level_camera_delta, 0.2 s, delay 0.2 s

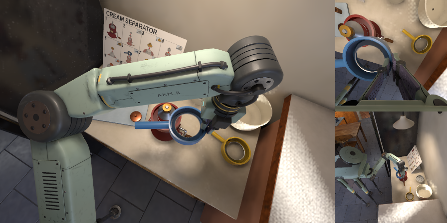R 138 420 162, 1 100 0, 99 -1 -15, 5. Base. Camera 690, 4 90 44, 100 -4 0

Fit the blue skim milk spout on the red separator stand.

R450488577500481500495 B500500500
